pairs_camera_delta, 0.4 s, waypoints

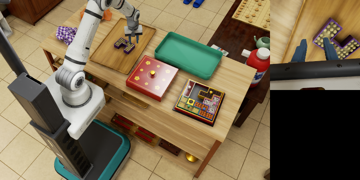R -8 -321 1693, 3 56 83, -99 10 -3, 36. Base. Camera 1314, -2 -56 -83

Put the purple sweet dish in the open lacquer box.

position x=-53 y=-31 z=+33 rotation rx=+0.5 ry=-1.6 rz=-2.3 | base forward=+0 left=+0 turn_left=+0.0
